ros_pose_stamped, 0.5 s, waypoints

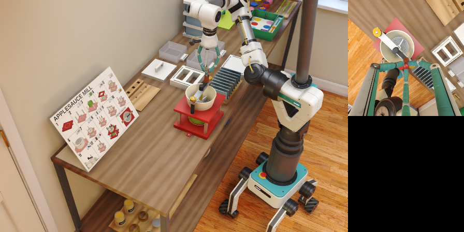R 279 -374 1062, 0 1 -100, -84 -54 0, 13, tips 0 -12 199, 12 6 200, -12 7 200. Base. Camera 1375 553 2119, -50 -53 -69, -73 69 0
pose: {position: {x: 0.2790, y: -0.3738, z: 1.0616}, orientation: {x: -0.879, y: 0.477, z: 0.002, w: 0.003}}
gripper: {position: 0.0131}
thumb: {thumb_x: 0.0000, thumb_y: -0.0122, thumb_z: 0.1995}
index: {index_x: 0.0115, index_y: 0.0062, index_z: 0.1996}
middle: {middle_x: -0.0117, middle_y: 0.0067, middle_z: 0.1995}
base: {forward: 0.0000, left: 0.0000, turn_left: 0.000}

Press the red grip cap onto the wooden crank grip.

pose: {position: {x: 0.2777, y: -0.3746, z: 1.0558}, orientation: {x: -0.877, y: 0.481, z: 0.012, w: 0.006}}
gripper: {position: 0.0005}
thumb: {thumb_x: 0.0000, thumb_y: -0.0051, thumb_z: 0.1973}
index: {index_x: 0.0016, index_y: 0.0022, index_z: 0.1956}
middle: {middle_x: -0.0021, middle_y: 0.0012, middle_z: 0.1962}
base: {forward: -0.0001, left: 0.0000, turn_left: 0.000}
